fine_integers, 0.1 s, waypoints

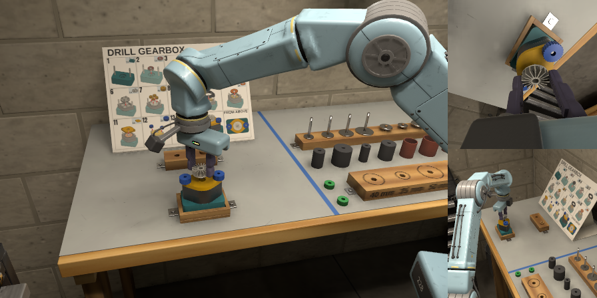R 672 -106 113, 0 0 -100, -92 39 0, 37. Base. Camera 505 486 506, 15 -85 -50, -98 -18 1
67171,-10639,11282,-17346,26169,-22,3670,0,0,0

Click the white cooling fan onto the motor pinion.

67169,-10638,11782,-17170,26260,29,4,0,2,-1
